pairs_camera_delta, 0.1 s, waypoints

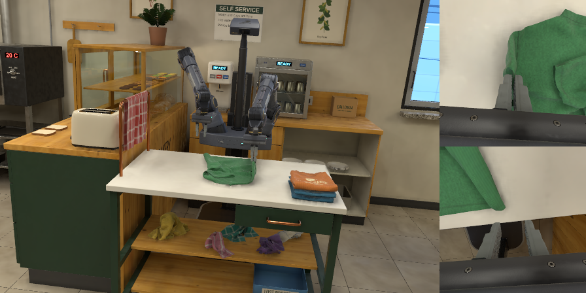R -109 -71 2258, -6 96 27, -99 -9 12, 34. L 169 63 1927, -6 100 6, -98 -7 16, 3. Base. Camera 1452, 6 -96 -27

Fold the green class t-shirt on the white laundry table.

R: position x=+0 y=+0 z=+0 rotation rx=-0.6 ry=-0.1 rz=+0.3 | L: position x=-18 y=-7 z=+0 rotation rx=+2.3 ry=-2.1 rz=+1.3 grip=-3 | base forward=+0 left=+0 turn_left=+0.0
